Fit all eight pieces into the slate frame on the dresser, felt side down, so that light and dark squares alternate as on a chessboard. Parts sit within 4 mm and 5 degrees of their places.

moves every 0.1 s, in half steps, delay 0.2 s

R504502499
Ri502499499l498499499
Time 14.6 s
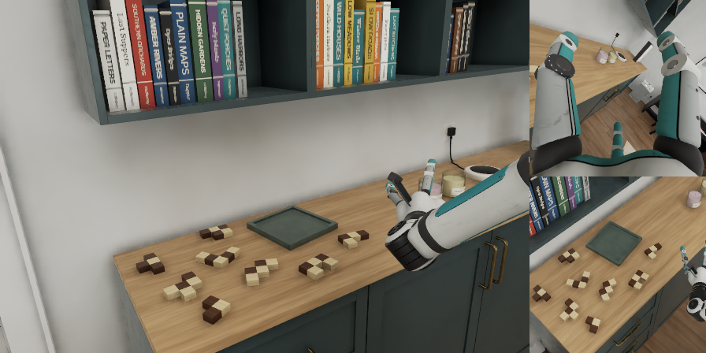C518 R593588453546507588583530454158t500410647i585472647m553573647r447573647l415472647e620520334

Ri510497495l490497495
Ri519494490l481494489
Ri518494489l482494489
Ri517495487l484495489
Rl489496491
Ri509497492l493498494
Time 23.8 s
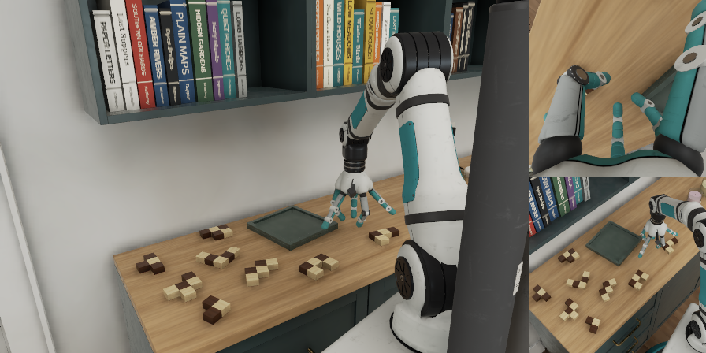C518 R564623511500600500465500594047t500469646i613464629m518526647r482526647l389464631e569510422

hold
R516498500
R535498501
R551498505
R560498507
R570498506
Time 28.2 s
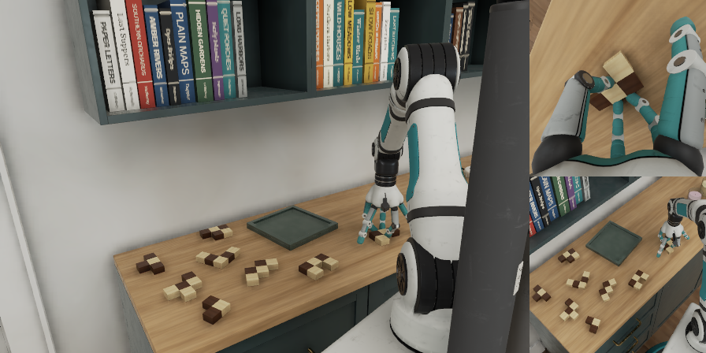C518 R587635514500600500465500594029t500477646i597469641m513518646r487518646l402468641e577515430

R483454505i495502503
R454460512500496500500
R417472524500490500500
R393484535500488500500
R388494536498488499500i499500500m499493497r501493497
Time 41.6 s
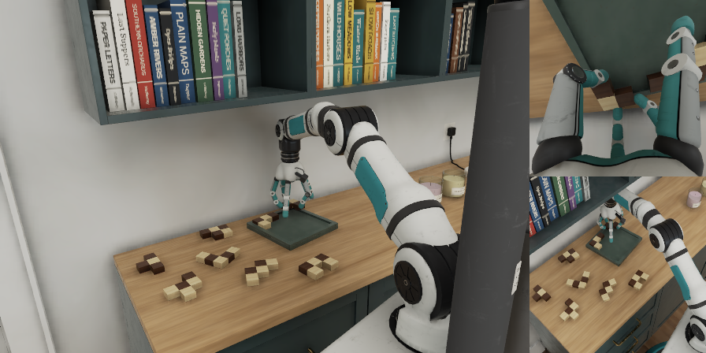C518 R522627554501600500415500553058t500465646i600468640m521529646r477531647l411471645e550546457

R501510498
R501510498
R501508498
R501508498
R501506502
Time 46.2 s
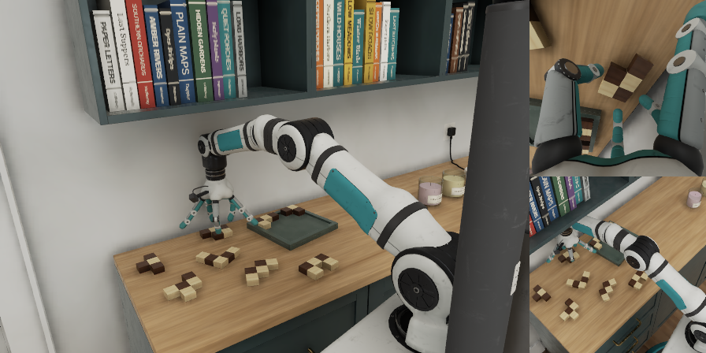C518 R464630528500600500501500600076t500454647i610464632m527537647r473538646l389464631e524549447

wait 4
R504500499
hold
hold
hold
R504508501
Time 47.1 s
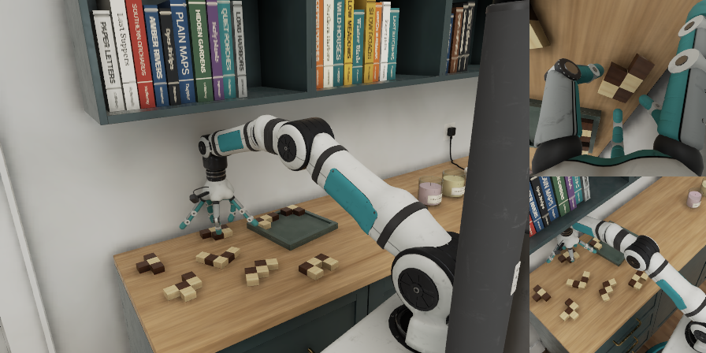C518 R464631528500600500500500600076t500454647i611464631m527537647r473538646l389464631e524549447

R504516501
R504520499498502499500
R502516499
R502510499500500500500
R502504499
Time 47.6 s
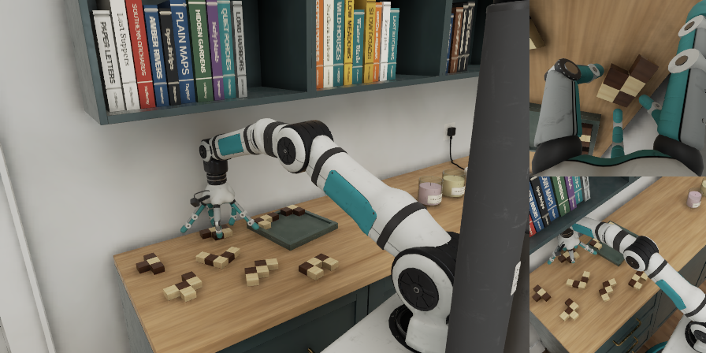C518 R464635528501600499501501600076t500454647i611464631m527537647r473538646l389464631e524552448

hold
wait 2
Rt500504500i502499498m498497500r502497500
Rt500507500m496494500r504495500
Rt500510500m494492500r505492500
Ri501500499m494491500r506491500
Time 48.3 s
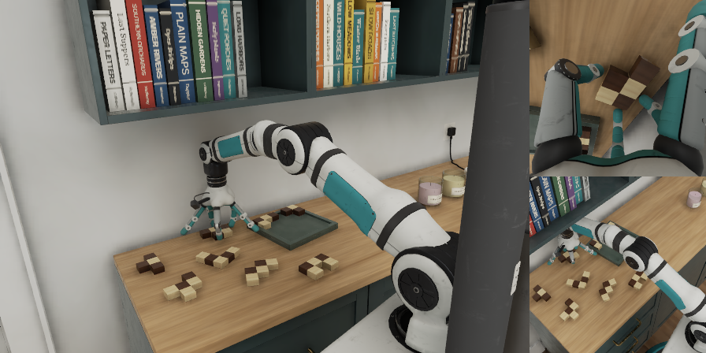C518 R464636528500600500501500600072t500456647i612464630m526536647r474536646l389464631e524552448

Rt500502500m499499500r503496500
Rt500502499m499498499r501500500
Rt500506498i500501500m497496498r502498499l500500499
Rt500510497i497501502m495493498r504496498l502501502
Rt500511496i494502505m494492497r505494497l505502505
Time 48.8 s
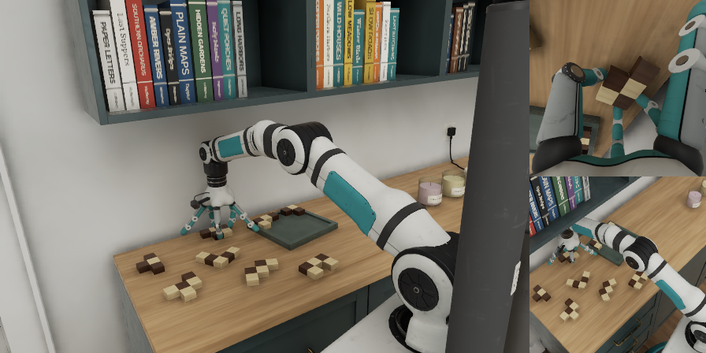C518 R464636528500600500501500600061t500462647i611464631m523531647r477531647l389464631e524552448

Rt500510497i494501505l506502505
Ri496501503l506502505
Ri498501502r504495498l505502504
Ri498501501l504501503
hold
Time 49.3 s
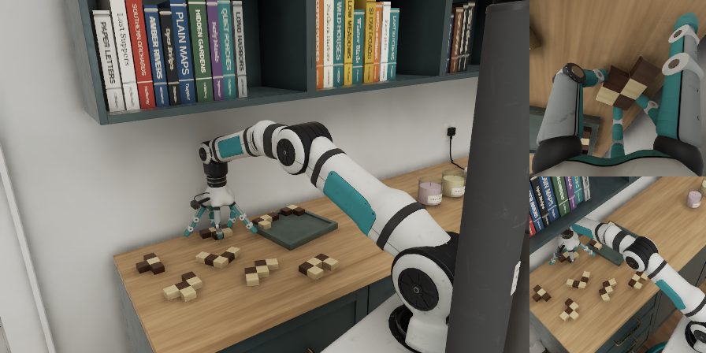C518 R464636528500600500501500600059t500463647i602467639m522531647r478530646l397467637e524552448

hold
R501480498
R506462498500498500500
R519454503500486500500
R540456510500472500500
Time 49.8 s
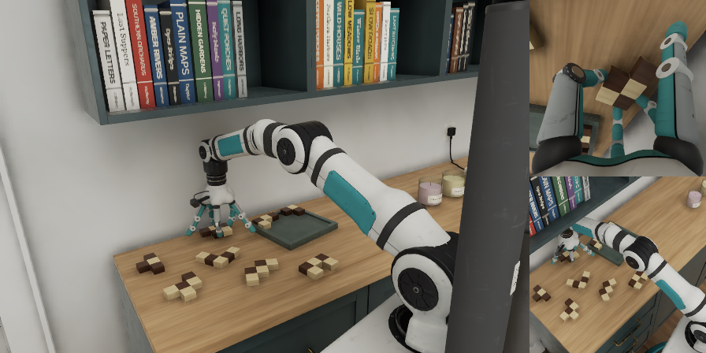C518 R464633528500600500501500600059t500463647i596469643m522531647r478530646l400467640e524551448

R573468516500448500500
R601480523500424500500
R613490526500416500500
R611496526500418500500
R608498525500418500500
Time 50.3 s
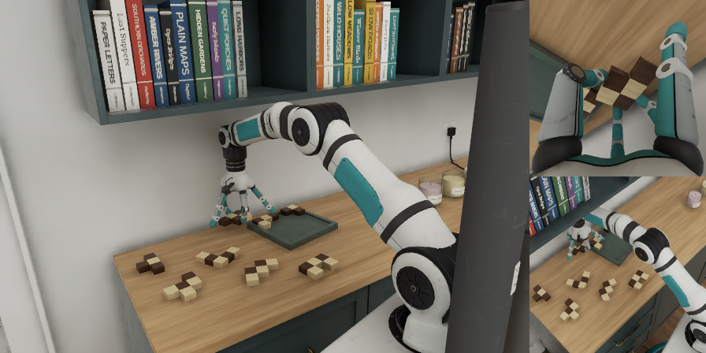C518 R486625533500600500448500585059t500464647i596469643m522531647r478530646l400467640e535539447

R608496525500418500500i504499497m495491497r505496498l501500500
R608496525499418498500
R608498525499418498500
R602498524500422500500l504502502
R588502520500432500500l506502503
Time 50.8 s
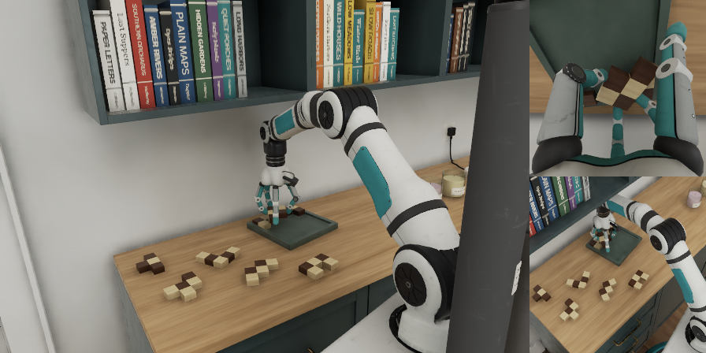C518 R512625540500600500405500531059t500463647i595470643m523531647r479530646l401468640e546534448

R570504514502446499500
R546506508501464498500l506502503
R526506503499482498500
R509504502500492500500
hold
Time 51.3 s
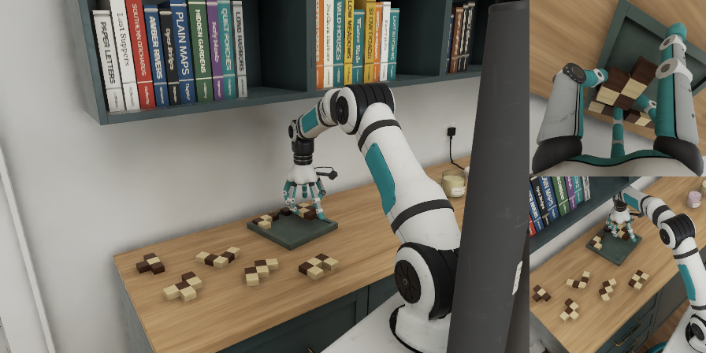C518 R532626544500600500402500480059t500463647i595470643m523531647r479530646l408470644e555533449

R501498498
hold
R501498498
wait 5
R499498496
hold
hold
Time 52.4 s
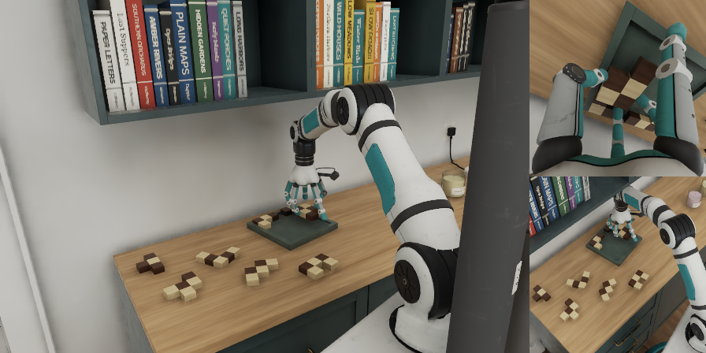C518 R532627545500600500402500478059t500463647i595470643m523531647r479530646l410471645e555533450

hold
R500500500498500499500
R498504501
R499508498498500499500
R501506498
R499506498
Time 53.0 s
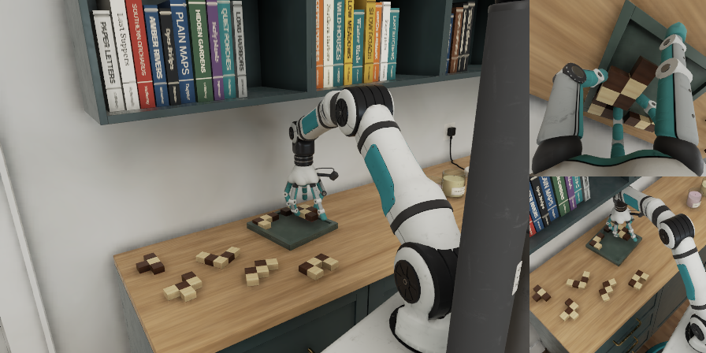C518 R532628545501600499402501479059t500463647i595470643m523531647r479530646l410471645e555534451

R500508500
R502510499
R502510499
R502506499
R504504501m493491497r504496499l501500500
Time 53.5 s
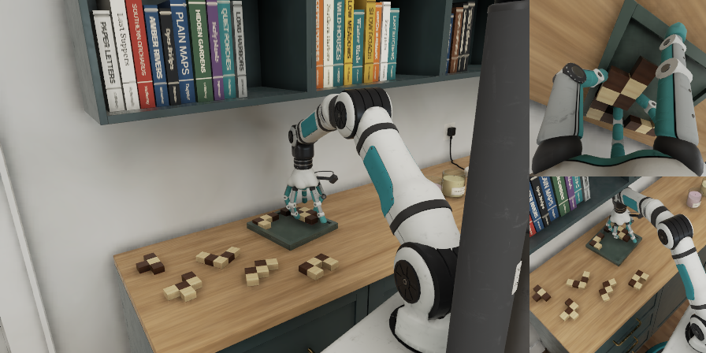C518 R532631545501600498402501478059t500463647i595470643m523531647r479530646l410471645e554536452

hold
R502500499
hold
hold
hold
Rt500504498i502499498m496495498r502498499
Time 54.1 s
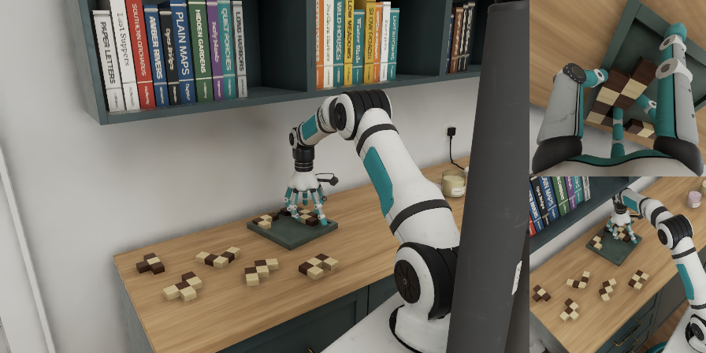C518 R532632545501600498402501478059t500464647i594470644m523532647r478530646l411471645e555536452

R501496498t500499500i501500500m500499500r500500501
Ri501500500m500501500r500501500
Rm500501500r500501500
Rt500499500m500501500r499501500
R499494498i502499499m501501500r499501500l498500499
R499480498t500494500i506498496m503503500r497504500l494498497
R497468495500504500500t500492500i510496493m505506500r495507500l486496492
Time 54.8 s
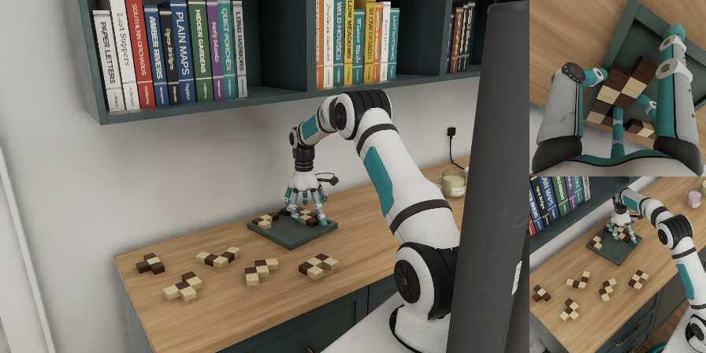C518 R532632545501600498402501478063t500462647i594470644m524533647r477531647l411471645e555536452

R479468485500516500500t500490500i512496491m506507500r494509500l484495490
R455478473500532500500t500491500i507497494m505507500r494508500
R424486454500554500500i504498496l491497494
R401494440500570500500i504498496l494498495
R394496435502576499500i506498495l495498496
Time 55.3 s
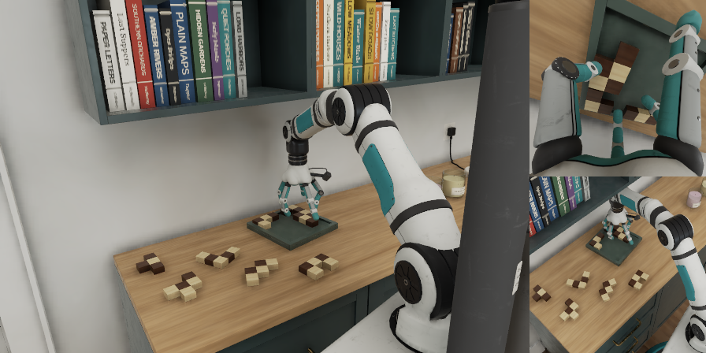C518 R522626540501600498400501504087t500449647i603466638m530542647r470542647l393465634e551532448

R394498435502578501500m500500499
R392496436501580502500i505499496l496499496
R392498436498580501500l498499498
R394498437500578500500i504499497
R394498437501578502500l498499498
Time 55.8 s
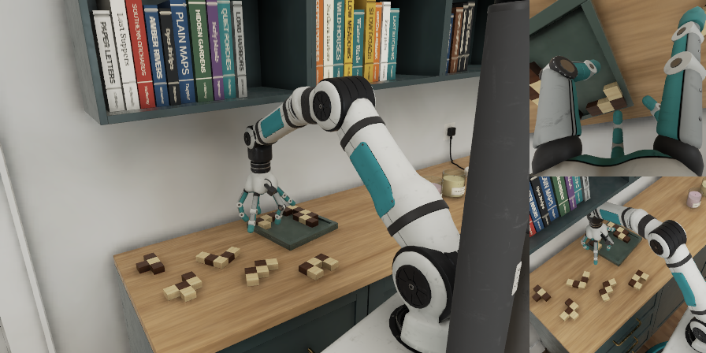C518 R495625524500600499424501565089t500448647i606465635m531542646r469542647l388464630e542528440

R394498435501580502500i504499497l499500499
R394498435500580500500i504499496
R394500437500578500500i503499497
R394500437501578502500i503499497
R394498437501578502500
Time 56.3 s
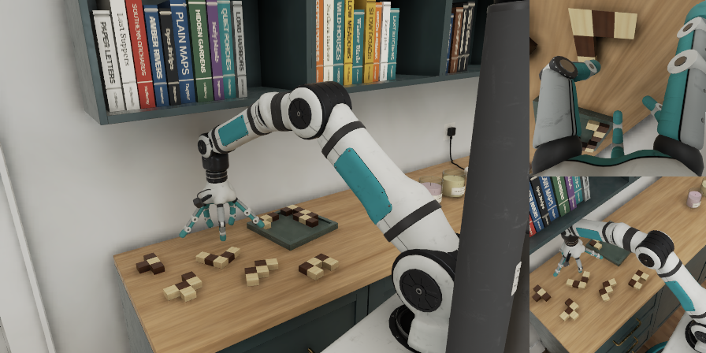C518 R465625506501600500490500600089t500448647i610465632m531542646r469543647l388463630e529530434

R394498437501580502500
R394498437500580500500i503499497
R397500439500576500500
R414508449501564502500
R435516459501550502500
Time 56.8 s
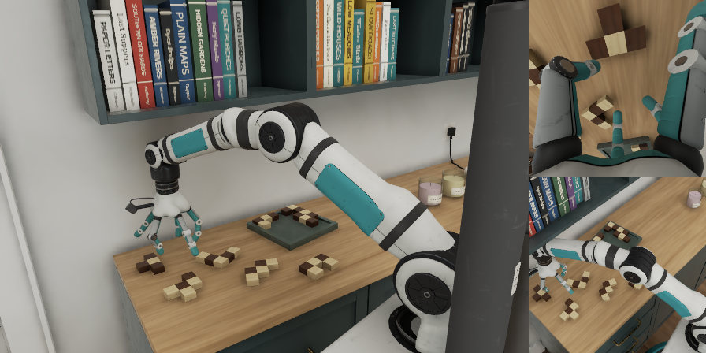C518 R434625489501600500561499579089t500448647i611464631m531542646r469543647l387463629e515539429

R463518477499532502500
R485518490499514502500
R497510497501504502500
R501504498
hold
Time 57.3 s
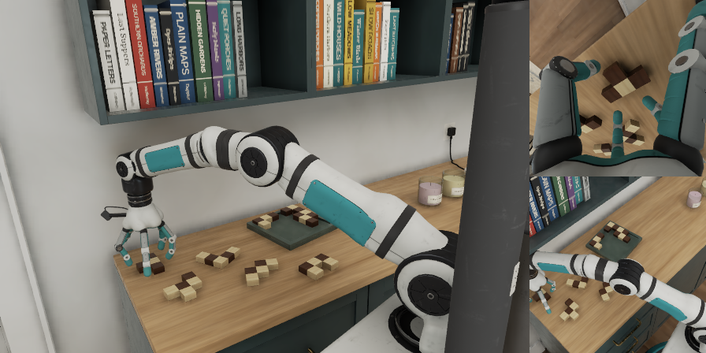C518 R421630481500600500584500554089t500448647i611464631m531542646r469543647l387463629e505549427

hold
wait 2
R504498501
R505498503
hold
hold
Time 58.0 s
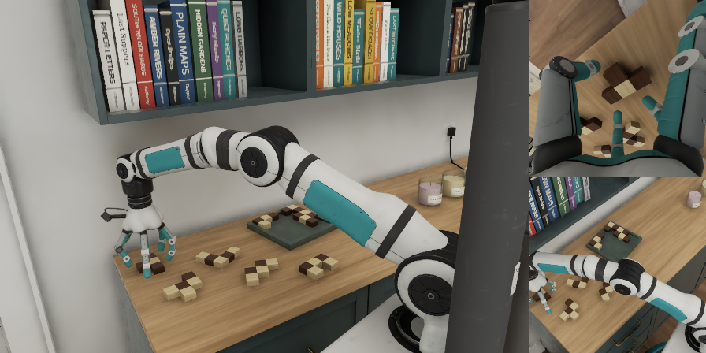C518 R421631481500600500584500554089t500448647i611464631m531542646r469543647l387463629e505549427

R504498499
hold
R504498499t500502500i502499498m499499500r501498500
R503506497t500505500m497496500r503496500
R505514497t500509500m495493500r505493500
R505518497t500510500m494491500r506491500
R504516499t500511500m493491500r507491500
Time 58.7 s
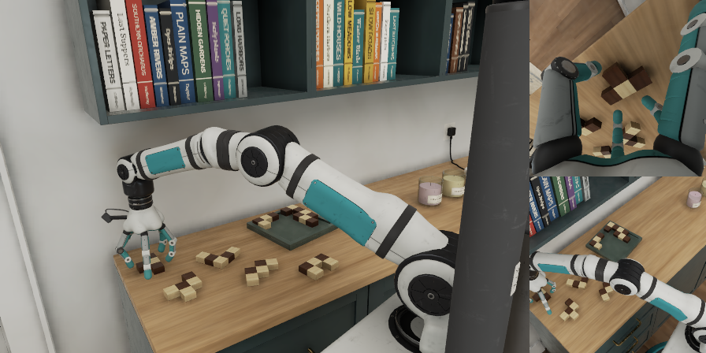C518 R421633481500600500584500554080t500453647i613464630m528539646r472539647l387463629e505549427

R502510499t500506500m493491500r507491500
R504504499m497496500r501498500
Rt500504498i499500500m500499499r500497498
Rt500508497i497501502m500497498r501496498l504501503
Rt500511496i494502505m498494497r503493497l506502505
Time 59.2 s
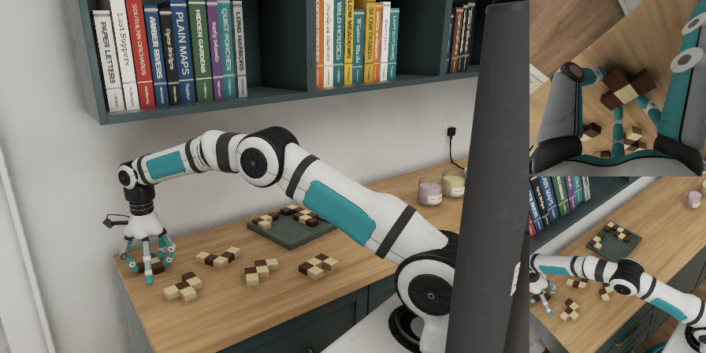C518 R421635481500600500584500554063t500460647i612464630m522532647r478532647l387463629e505549427

Ri494502505r503493498l506502505
Ri496501503l506502505
Ri498501502r502493498l506502505
R502494501i499500501l506502504
R502482501m499493499l506502504
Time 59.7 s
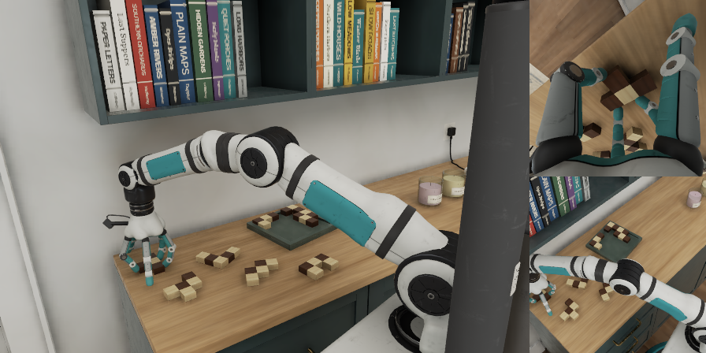C518 R421636481500600500584500554062t500461646i600467640m522532646r478532646l396466636e505550427

R504466501r502492498l506502504
R516456506i499500500r501492498l507502504
R535454515l507502504
R569466533498498501500
R598478550498496501500l505502502
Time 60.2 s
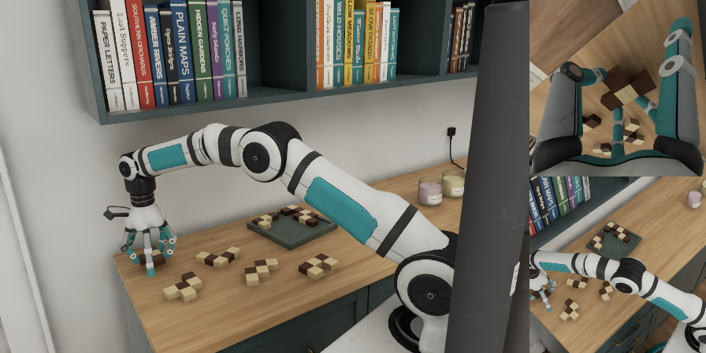C518 R424629482500600500584500555062t500461646i598468641m522532646r478532646l405469642e507547426

R613488559500496500500
R614494556500496500500
R613498557500496500500
R613498557499496498500
R613498557499496498500
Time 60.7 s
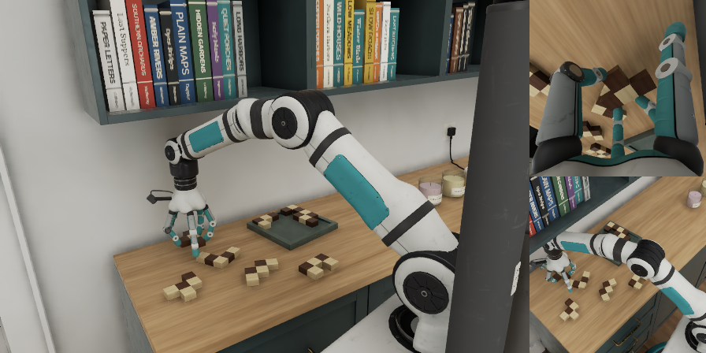C518 R451625496499600499582501557062t500461646i595469643m522532646r478532646l411471645e521533429

R613498557500496500500i505499497m500492498r500492498
R613498557500496500500
R613498557
R613498559499496498500
R610498555
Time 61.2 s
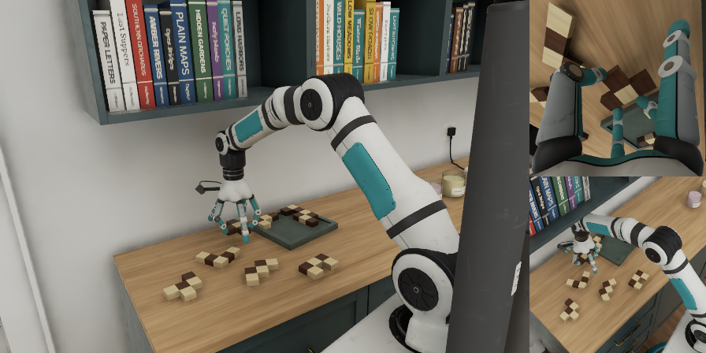C518 R482625512499600499580501561062t500461646i598468641m522531646r478531646l411471645e535526434

R595500547502498499500
R574502536502498499500
R550504524
R528506513500498500500
R514504505
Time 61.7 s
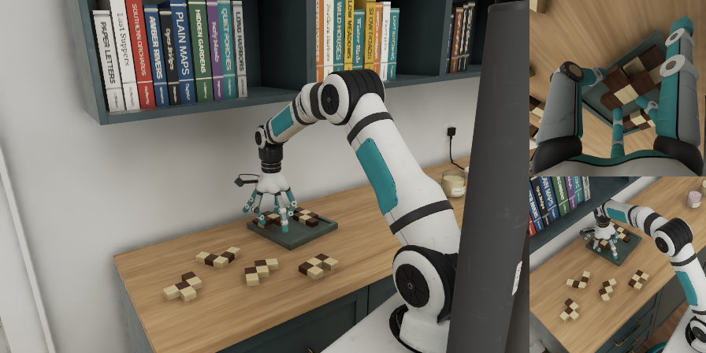C518 R507625525500600499578501563062t500461646i600468640m522531646r478531646l411471645e546525439

R504502501
hold
hold
hold
hold
Rm501492498r499492498
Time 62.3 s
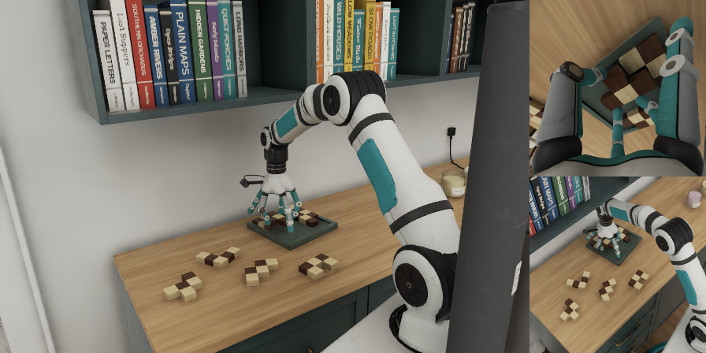C518 R509627527500600499578501563062t500461646i600468640m522531646r478531646l411471645e547526440

R499498496
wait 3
R502500499
R502504499
R502508499502500501500
R500508500
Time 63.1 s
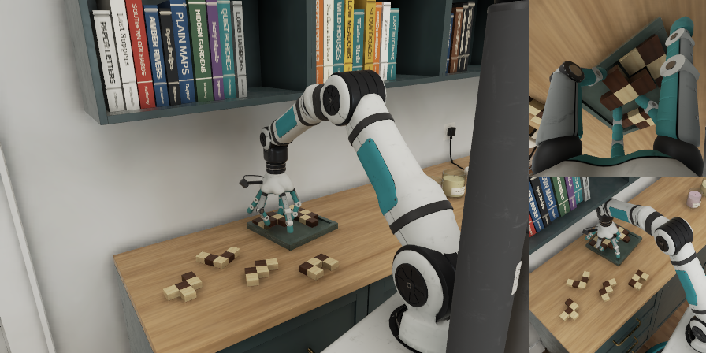C518 R509627526500600499578501563062t500460646i600468640m523531646r477531646l411471645e547526440

R500506500
R500508500
R500510500m502493498r498492499
R500510500
R499508498
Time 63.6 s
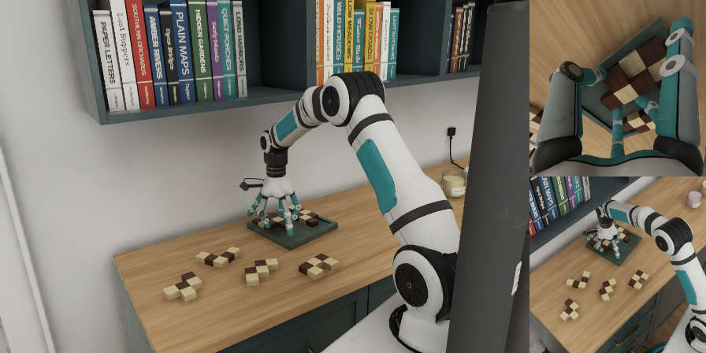C518 R509630527499600500578501563062t500460646i600468640m523531646r477531646l411471645e547527441

R499506498
R499504498
R501502498
R501500498
hold
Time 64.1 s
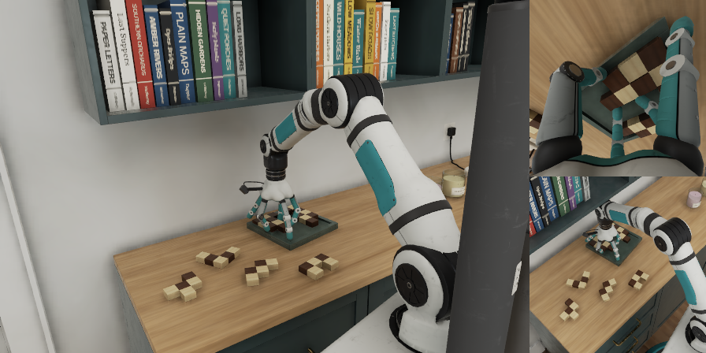C518 R509632527499600500578501563062t500461646i600468640m523531646r477531646l411471645e546527441

hold
Rt500505499m501496500r499496500
Rt500499500m500499500r500499500
R499496498m501500500r499500500
Rm501500500r499500500
Rt500499500m501501500r499501500
R501494498i501500499m501501500r498501500l498499499
R501482498t500495500i502499499m504504500r496504500l497499499
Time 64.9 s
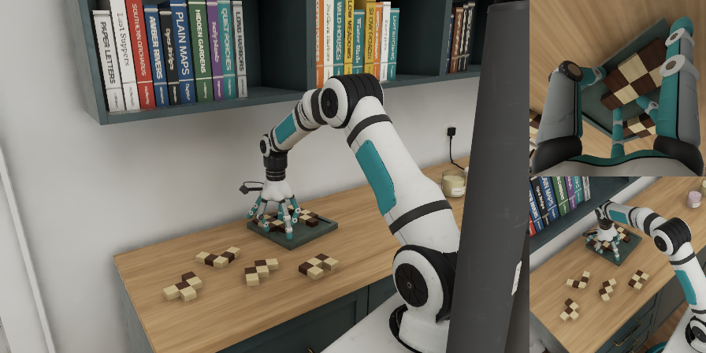C518 R508632527499600500578501563066t500459647i600468640m523533646r476533647l411471645e546527441

R503468495t500492500i505498496m507508500r494508499l487496493
R512468476500504500500t500490500i507498494m507510500r494509499l484495490
R524476450500508500500t500489500i507498494m507510500r494509500l485495490
R538486419500512500500t500489500i509497492m507509500r493509500l490497492
R549492396499516498500t500489500i508497494m507509500r493509500l493498494
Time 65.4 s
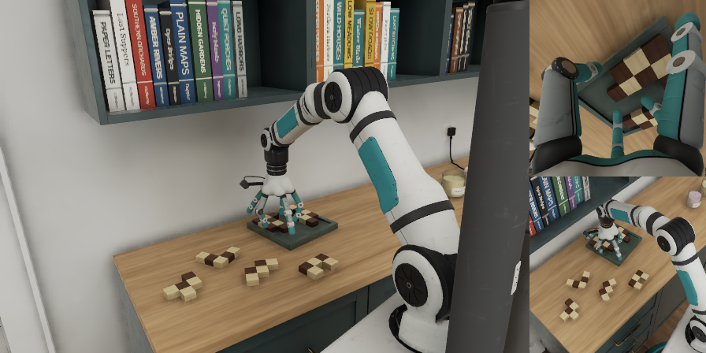C518 R511626521499600500579501561089t500447647i605466636m531543646r469542646l395466636e549522436

R552494387499516498500t500490500m506508500r494509500l495498496
R552496385500516500500r496506500
R554500384498518501500i501500499
R553502388498518499500
R545508407498514499500
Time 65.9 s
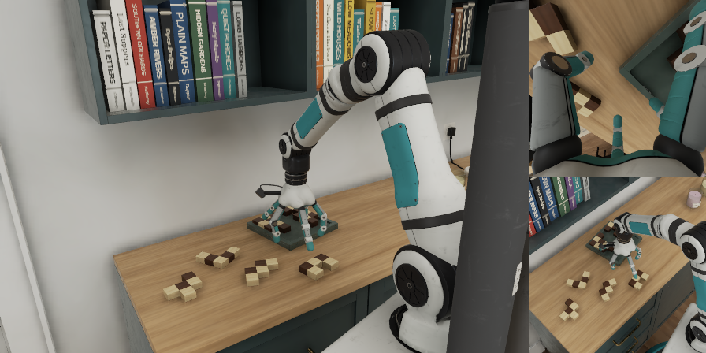C518 R523625494499600501587500549115t500434647i612463630m539553646r462553647l387463629e557509417

R534514427498510499500
R521520455498506499500
R509520481500504500500
R505514495
hold
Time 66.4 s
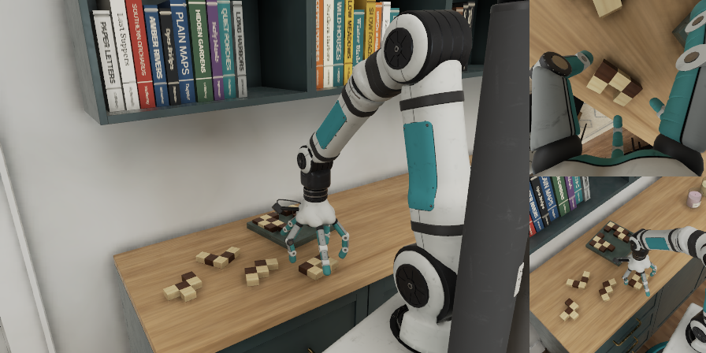C518 R532630474500600501592500539116t500434647i612464629m539553646r461553647l387463629e564503401

R502500499
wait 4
R501500502
hold
hold
hold
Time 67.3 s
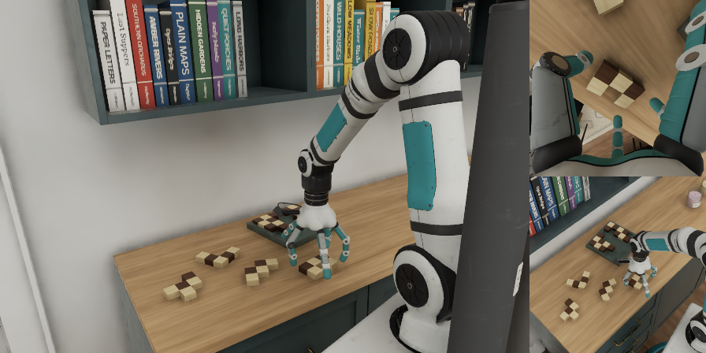C518 R533631474500600500592500539116t500434647i612464629m539553646r461553647l387463629e564503401

R502508501t500505500m497497500r502497500
R502518501498498501500t500509500m495494500r504494500
R502520501t500511500m494491500r506492500
R502516501500500500500t500508500m493491500r507491500
R502512499t500506500m493491500r507491500
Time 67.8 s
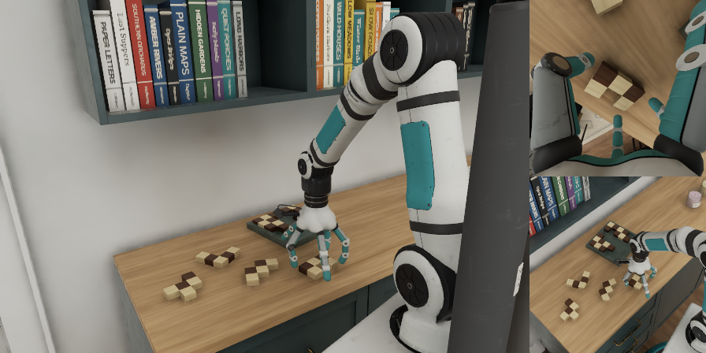C518 R533633474500600499592500540105t500440647i613464629m536549646r464550647l387463629e563504404

R501506498t500499500m497496500r503496500
Rt500501500m500499500r500499500
Rt500506499i498501502m498497500r501499500l501501501
Rt500511498i495502505m497495499r503497499l505502504
Ri494502505m496493499r504495499l507502506
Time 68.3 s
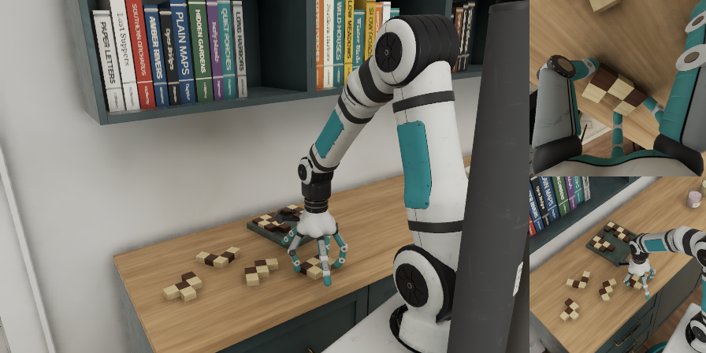C518 R533636474500600500592500540092t500444647i613464629m531543646r469542647l387463629e562504405

Rt500510499i494502505m495491499r505493499l506502505
Ri494502505m494490499l506502505
R502496499i494502505l506502505
R502482499i494502504r504496499l506502504
R502466501500498500500i494502504l506502504
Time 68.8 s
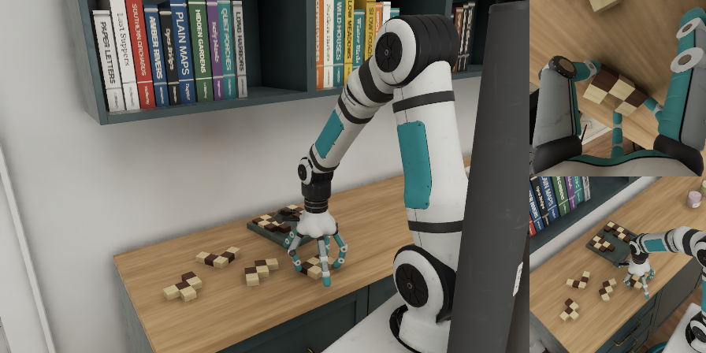C518 R533636474500600500592500540088t500448647i605466636m532543647r470540646l396466637e562504405

R504456507500486500500i494501504r505497499l503501502
R505456517500470500500i494502504l504501503
R505468534500446500500
R507482548500424500500i499500501m493490498l501500501
R508494552498416499500i499500500l497499498
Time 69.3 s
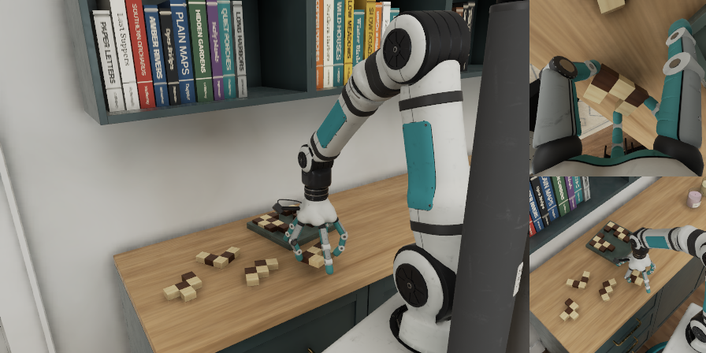C518 R533627476500600500586500550088t500448647i596469642m532543647r470540646l402468641e564503401

R508498554500414500500i501499499
R510498553500414500500i502499498
R510498551500414500500i499500500
R508498552500412500500
R507498550500412500500i496502502
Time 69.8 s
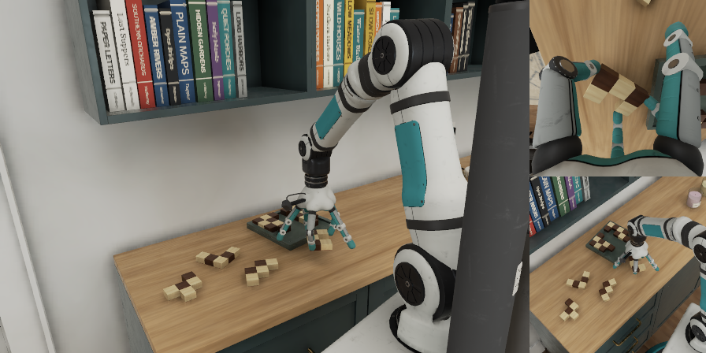C518 R535625490501600499526501597088t500448647i595469643m532543647r471540646l401468640e562506410

R507498550502414499500
R510498551502414501500i496501502m492491498r505497499
R510498551500412500500
R510500551500412500500
R508500552502414499500
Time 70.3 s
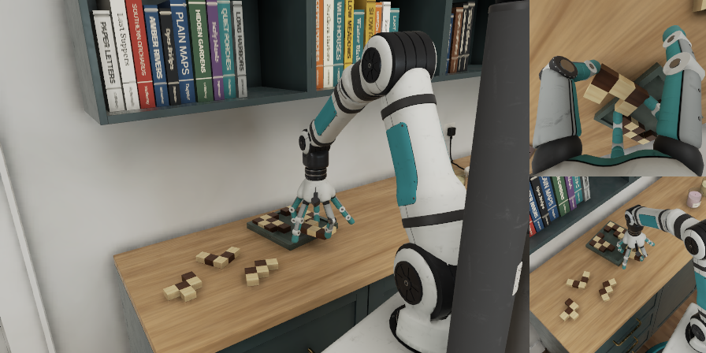C518 R537625505501600500445500584088t500448647i591470644m532543647r471540646l400467640e561510421

R510498551502414499500
R507496550501414502500
R507498550501416502500
R507502542502428499500
R507504533502442499500
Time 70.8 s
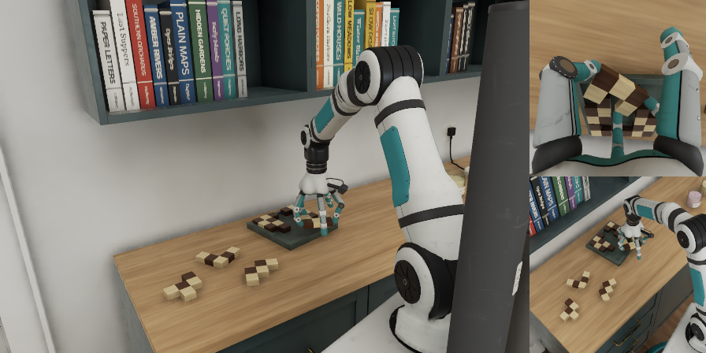C518 R539625521500600500400500507088t500448647i589470645m532544647r471540646l400467640e560517433

R504504522500460500500
R503504512500476500500
R501504504
R500502500
hold
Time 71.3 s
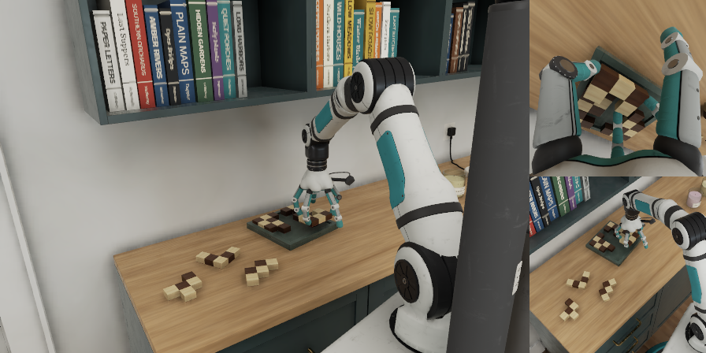C518 R540627528500600500406500466088t500448647i589470645m532544647r471540646l400467640e560521438

hold
R501498498m492490498r505498500
hold
hold
hold
